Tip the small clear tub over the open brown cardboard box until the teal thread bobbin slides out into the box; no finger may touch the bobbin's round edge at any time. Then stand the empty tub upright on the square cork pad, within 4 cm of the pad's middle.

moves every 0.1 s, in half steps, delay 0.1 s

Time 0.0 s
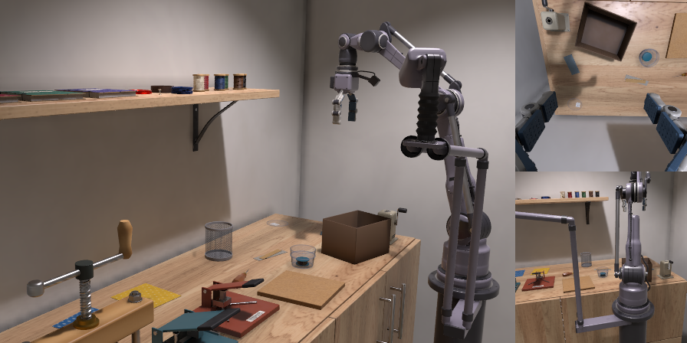C511 R564538676500600500449500414106

hold
R494516486499496498500
R482540466497490495500
R476554452498480493500
R476558446495472488500
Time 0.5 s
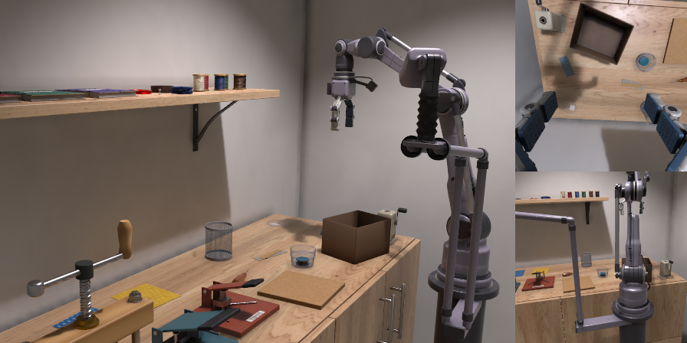C511 R561545670503600499456500410106

R477558442494468486500
R475558439495468486500
R473560441495468486500
R472560443496466484500
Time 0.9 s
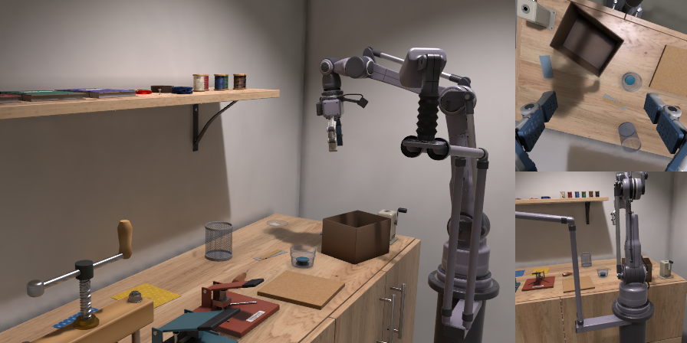C511 R555559657514599498479500402106

R472558443498466485500
R472558443498466485500
R471558446498468485500
R469558448500468485500
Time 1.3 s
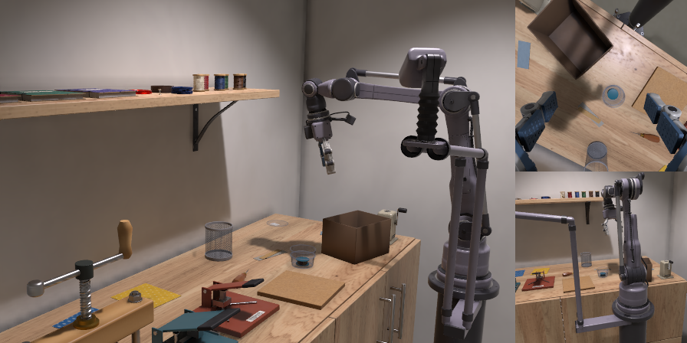C511 R549572644526597502505500400106

R470558450502466486500
R471558455502466486500
R470556459502468486500
R471554463504468486500
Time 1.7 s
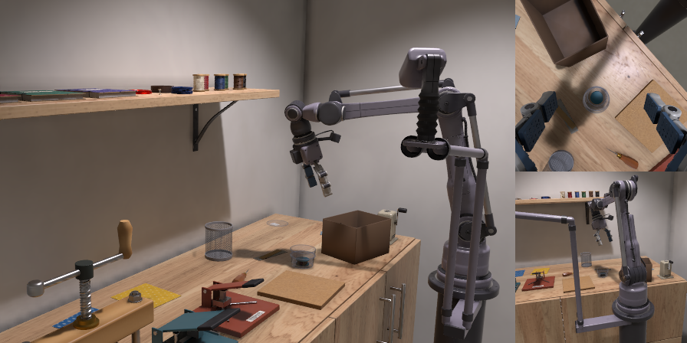C511 R542585634535593511531500405106

R472552467506468487500
R472552472506468485500
R473552478508466488500
R475550485508466488500
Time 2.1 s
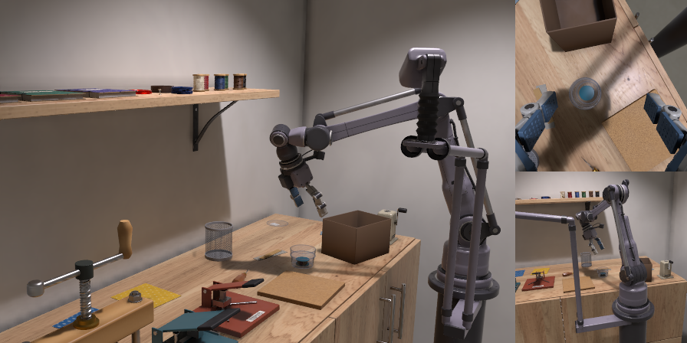C511 R536597628540588526554500416106

R475548491509468488500
R478544496509468490500
R481542503509466490500
R483542510511466491500
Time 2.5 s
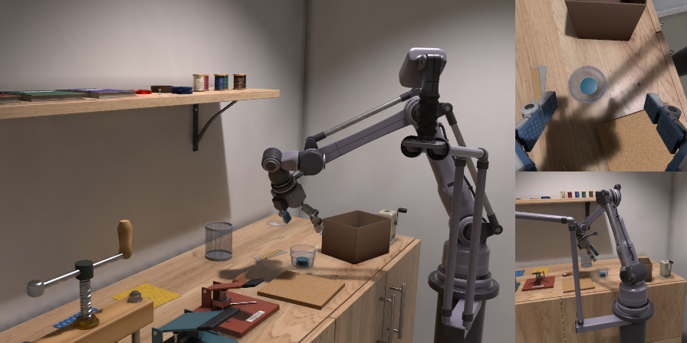C511 R531607627539582542574500432106

R488542515510470492500
R494544521510476494500
R499532518507484496500
R500514508
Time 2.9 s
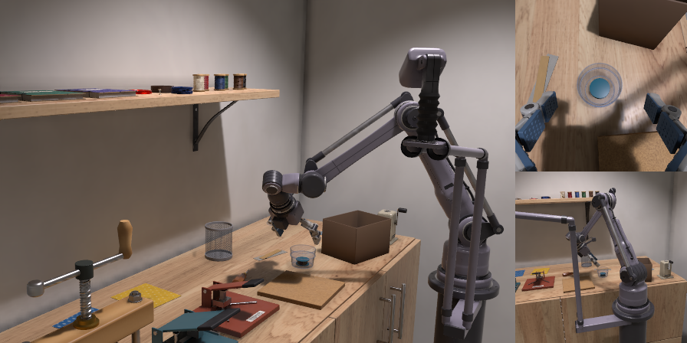C511 R530616631534576555585500447106

hold
hold
R502502501
R508522510
R515542523
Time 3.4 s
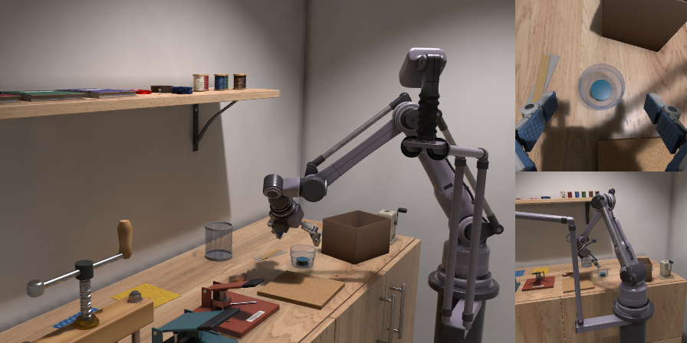C511 R530617632534576555585500448106

R516548525
R515546523
R510538517
R507526512
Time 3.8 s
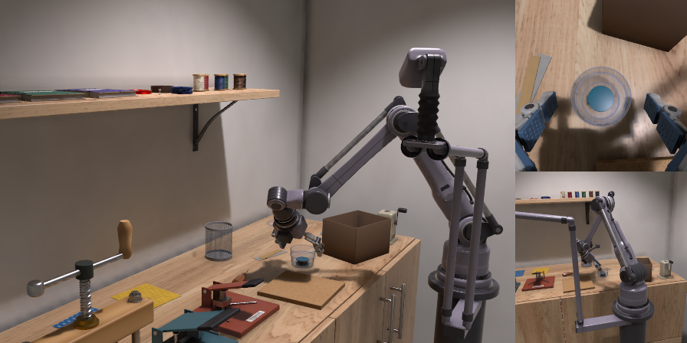C511 R533627637534576555585500448106

R505514505
hold
hold
hold
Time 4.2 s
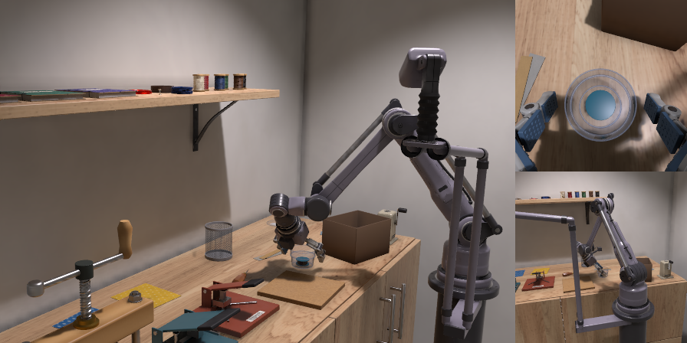C511 R534630638534576555585500448106

R500500500500500500460
R500500500500500500460
R500500500500500500460
R500500500500500500473
